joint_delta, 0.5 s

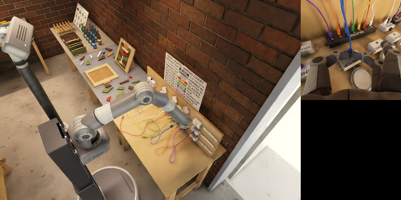R joints 16 58 -6 87 -94 -52 31, 744 -77 1033, 42 49 -76, -3 85 53, 5, tips 0 -17 159, 30 95 176, 0 12 161, -30 94 176. Torso joints 987. Base. Camera 19 -713 2280, 38 56 -74, 83 -56 0

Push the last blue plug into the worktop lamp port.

R494512498474495497519495t500517489i500499500m500474481r500500500 B500500500
